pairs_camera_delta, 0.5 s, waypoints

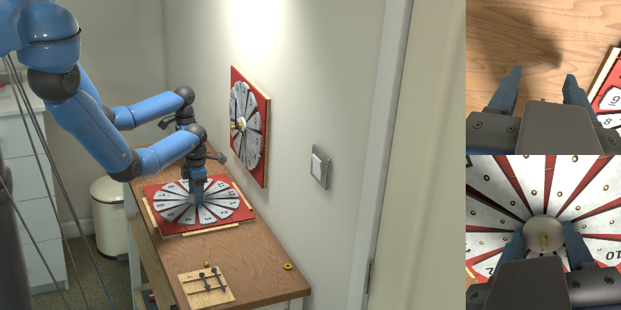R -120 135 2001, -1 88 47, -33 -45 83, 53. L -170 -8 2217, -1 88 48, 33 45 -83, 59. Base. Camera 1106, 1 -88 -47

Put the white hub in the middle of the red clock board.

R: position x=+0 y=+0 z=-1 rotation rx=+0.0 ry=+0.0 rz=+0.0 grip=+14 | L: position x=+0 y=+0 z=+0 | base forward=+0 left=+0 turn_left=+0.0
